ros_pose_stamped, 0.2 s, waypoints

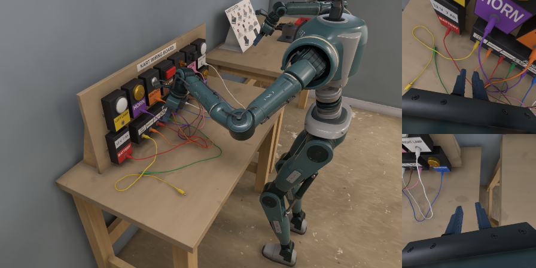R 441 -362 280, 49 13 -86, 26 -96 1, 28. L 535 394 189, 39 13 -91, 30 -95 -1, 15. Base. Camera -104 1259 882, 39 -71 -59, -88 -48 -1
right_pose: {position: {x: 0.4408, y: -0.3623, z: 0.2796}, orientation: {x: -0.957, y: -0.129, z: -0.259, w: 0.031}}
right_gripper: {position: 0.0277}
left_pose: {position: {x: 0.5347, y: 0.3944, z: 0.1889}, orientation: {x: -0.967, y: -0.148, z: -0.205, w: 0.036}}
left_gripper: {position: 0.0147}
base: {forward: 0.0000, left: 0.0000, turn_left: 0.000}

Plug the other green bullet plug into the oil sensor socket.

right_pose: {position: {x: 0.4411, y: -0.3624, z: 0.2795}, orientation: {x: -0.957, y: -0.124, z: -0.260, w: 0.030}}
left_pose: {position: {x: 0.4958, y: 0.4901, z: 0.1478}, orientation: {x: -0.968, y: -0.219, z: -0.119, w: 0.032}}
base: {forward: 0.0000, left: -0.0005, turn_left: 0.000}
